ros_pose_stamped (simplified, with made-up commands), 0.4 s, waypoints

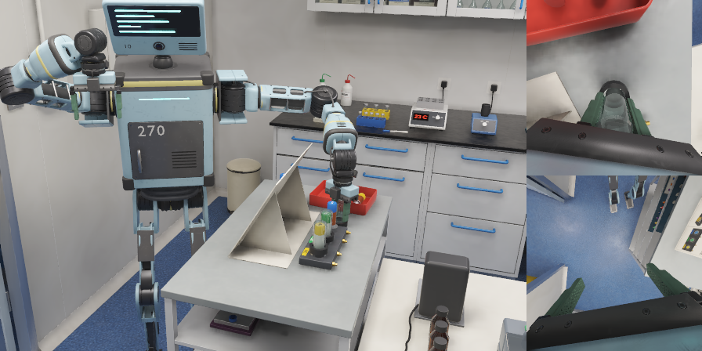R 389 -187 431, 0 0 -100, 0 100 0, 110. L 345 584 37, -1 0 -100, 85 53 -1, 39. Base. Camera 1985 36 840, -92 15 -36, 16 99 1
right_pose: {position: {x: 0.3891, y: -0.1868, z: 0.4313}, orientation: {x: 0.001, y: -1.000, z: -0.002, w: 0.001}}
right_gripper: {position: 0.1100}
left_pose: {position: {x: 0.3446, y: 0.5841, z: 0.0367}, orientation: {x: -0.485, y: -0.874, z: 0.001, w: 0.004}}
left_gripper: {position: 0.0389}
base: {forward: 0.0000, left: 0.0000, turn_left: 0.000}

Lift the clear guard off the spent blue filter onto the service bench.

right_pose: {position: {x: 0.3890, y: -0.1868, z: 0.4315}, orientation: {x: 0.001, y: -1.000, z: -0.002, w: 0.001}}
left_pose: {position: {x: 0.3450, y: 0.5847, z: 0.0350}, orientation: {x: -0.485, y: -0.874, z: 0.001, w: 0.004}}
left_gripper: {position: 0.0659}
base: {forward: 0.0001, left: 0.0000, turn_left: 0.000}
